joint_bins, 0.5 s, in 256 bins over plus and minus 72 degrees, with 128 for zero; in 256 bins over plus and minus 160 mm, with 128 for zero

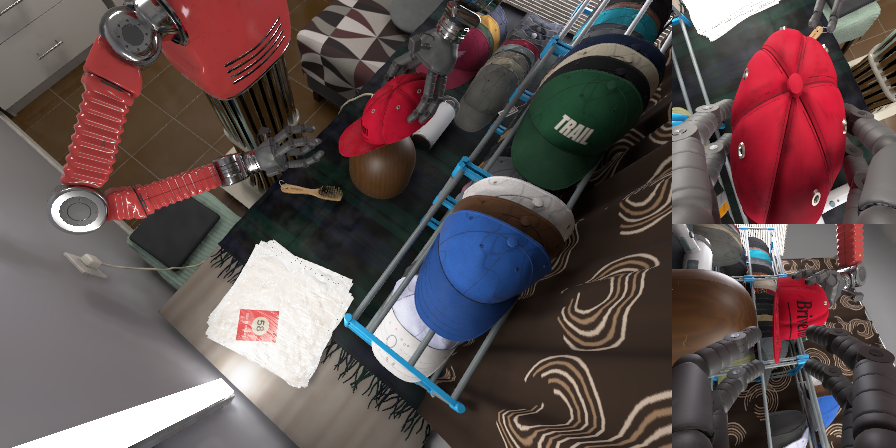R joints 46 69 -93 133 -102 -41 144, 391 -106 206, 63 75 21, -13 -16 98, 39, tips 18 -28 147, 18 28 147, -18 28 147, -18 -28 147. L joints 107 35 -94 88 -55 75 -153, 532 63 299, -15 -50 -86, -92 38 -6, 92, tips 17 56 148, 18 -51 150, -18 -55 150, -18 59 151. Torso joints 371. Camera 734 -422 902, -22 24 -94, 79 62 -3

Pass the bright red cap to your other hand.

128 128 128 128 128 128 128 79 128 128 128 128 128 128 128 128 128 128 128 128 128 128 128 128 128 128 128 147 128 127 128 127 128 128 127 128 128 128 127 128 128
